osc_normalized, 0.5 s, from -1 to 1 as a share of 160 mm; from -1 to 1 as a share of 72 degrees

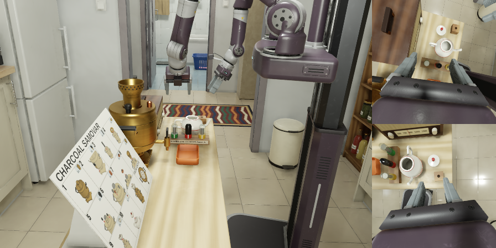R 343 -259 185, 47 17 -87, 35 -94 0, 46. L 449 -14 236, 11 -52 -85, -97 -25 2, 82. Base. Camera 122 1208 608, 21 -90 -38, -97 -24 2

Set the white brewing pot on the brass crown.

[-0.001, -0.002, 0.000, 0.000, 0.000, 0.000, 0.03, -0.219, -0.451, -0.456, -0.013, -0.009, -0.171, -0.74, 0.000, 0.000, 0.000]
